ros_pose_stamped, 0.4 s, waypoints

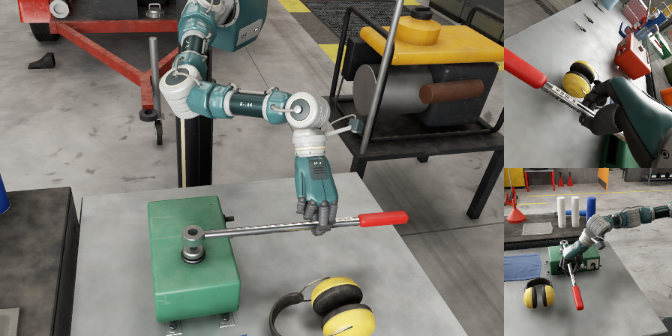R 623 -542 1038, -2 -2 -100, 71 -70 0, 11, tips 16 40 124, 23 66 125, 7 66 125, -10 43 56, -22 42 51. Camera 840 -1214 1660, -39 71 -59, 85 53 7
pose: {position: {x: 0.6230, y: -0.5415, z: 1.0380}, orientation: {x: 0.923, y: 0.385, z: -0.013, w: 0.006}}
gripper: {position: 0.0113}
thumb: {thumb_x: 0.0158, thumb_y: 0.0396, thumb_z: 0.1243}
index: {index_x: 0.0235, index_y: 0.0659, index_z: 0.1253}
middle: {middle_x: 0.0067, middle_y: 0.0659, middle_z: 0.1251}
ring: {ring_x: -0.0104, ring_y: 0.0432, ring_z: 0.0561}
little: {little_x: -0.0220, little_y: 0.0419, little_z: 0.0506}

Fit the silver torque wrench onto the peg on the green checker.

pose: {position: {x: 0.6235, y: -0.5424, z: 1.0394}, orientation: {x: 0.923, y: 0.385, z: -0.013, w: 0.007}}
gripper: {position: 0.0000}
thumb: {thumb_x: 0.0201, thumb_y: 0.0719, thumb_z: 0.1081}
index: {index_x: 0.0210, index_y: 0.0488, index_z: 0.1195}
middle: {middle_x: 0.0052, middle_y: 0.0499, middle_z: 0.1176}
ring: {ring_x: -0.0107, ring_y: 0.0427, ring_z: 0.0557}
little: {little_x: -0.0216, little_y: 0.0419, little_z: 0.0505}
